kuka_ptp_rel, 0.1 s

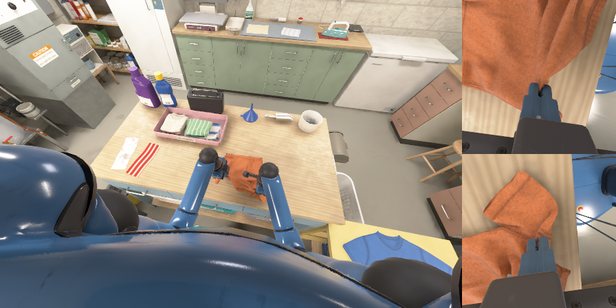R joints -24 -2 106 3 -106 114, 382 -72 58, -6 3 -100, -100 0 6, 2. L joints -9 -6 118 13 -102 -78, 417 114 112, 14 -24 -96, -99 0 -15, 4. Torso joints 840. Base. Camera 97 15 852, 52 11 -85, 21 -98 0

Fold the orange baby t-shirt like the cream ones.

R: PTP_REL {A1 0.03, A2 0.66, A3 -1.69, A4 0.38, A5 0.04, A6 0.05}
R: GRIP(3.6)
L: PTP_REL {A1 0.25, A2 0.38, A3 -0.68, A4 -0.16, A5 -0.38, A6 -0.19}
L: GRIP(0.0)
